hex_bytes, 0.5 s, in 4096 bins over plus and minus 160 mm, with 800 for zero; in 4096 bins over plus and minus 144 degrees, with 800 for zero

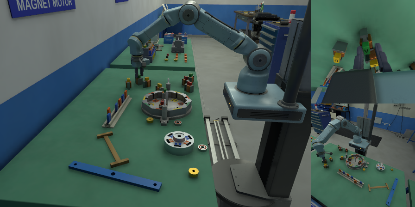R -104 439 1320, 0 100 0, 78 0 63, 25. Base. Camera 498, 0 43 90, 100 -1 0

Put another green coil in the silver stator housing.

8047FF828800800800FE5800800800
